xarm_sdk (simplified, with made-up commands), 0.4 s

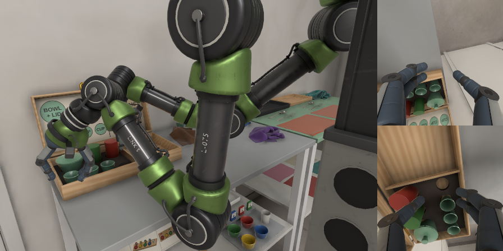R 568 211 963, 1 1 -100, -99 15 0, 61, tips 0 -39 145, 12 39 147, -12 39 146. L 407 423 983, 24 12 -96, 25 95 18, 50, tips 0 34 145, 12 -32 147, -12 -33 147. Base. Camera -204 505 1290, 75 -58 -32, -62 -79 -1
right.set_servo_cartesian([567.6, 211.4, 963.2, -179.7, 0.5, -98.5])
right.set_gripper_position(413)
right.move_thumb(0.0, -39.5, 145.3)
right.move_index(11.5, 38.8, 146.6)
right.move_middle(-11.5, 39.0, 146.2)
left.set_servo_cartesian([407.2, 422.7, 982.8, 169.4, 11.2, 163.4])
left.set_gripper_position(334)
left.move_thumb(0.0, 33.9, 145.4)
left.move_index(11.5, -32.5, 146.5)
left.move_middle(-11.5, -33.0, 146.9)
base.move(0.0, 0.0, 0.0)

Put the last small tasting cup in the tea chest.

right.set_servo_cartesian([585.9, 115.7, 964.9, -180.1, 0.3, -109.3])
right.set_gripper_position(419)
right.move_thumb(0.0, -39.8, 145.3)
right.move_index(11.5, 38.6, 146.6)
right.move_middle(-11.5, 39.5, 146.2)
left.set_servo_cartesian([407.3, 422.9, 982.7, 169.4, 11.2, 163.4])
left.move_thumb(0.0, 34.1, 145.5)
left.move_index(11.5, -32.7, 146.5)
left.move_middle(-11.5, -32.9, 146.9)
base.move(0.2, 0.2, 0.0)
